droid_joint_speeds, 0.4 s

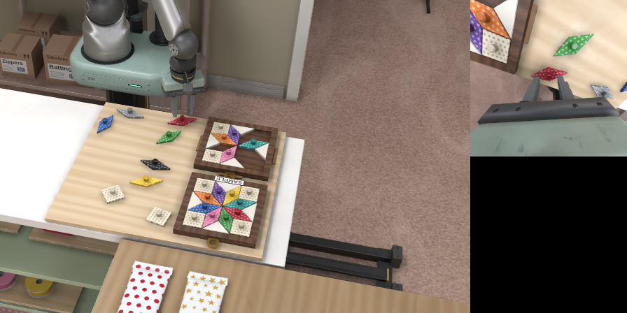R joints -37 19 15 129 -8 33 32, 281 297 58, 0 0 -100, 45 -89 0, 36. Torso joints 524. Camera 1719 621 1265, -73 -8 -68, -17 98 7

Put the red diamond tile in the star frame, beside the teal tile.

[-0.02, 0.09, -0.03, 0.02, -0.05, -0.11, 0.02, 0.68, 0.000]
